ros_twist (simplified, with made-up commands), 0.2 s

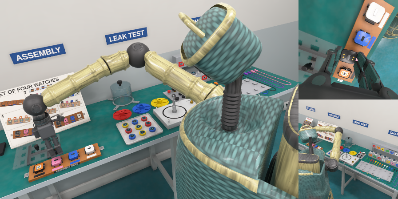R 739 199 850, -2 -1 -100, -92 39 2, 45. Base. Camera -84 486 1459, 56 -67 -49, -80 -59 -11

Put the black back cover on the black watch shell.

twist: {linear: {x: 0.051, y: 0.195, z: -0.047}, angular: {x: 0.00, y: 0.05, z: -0.27}}
gripper: {position: 0.042}
cmd_vel: {linear: {x: 0.000, y: 0.000}, angular: {z: 0.00}}
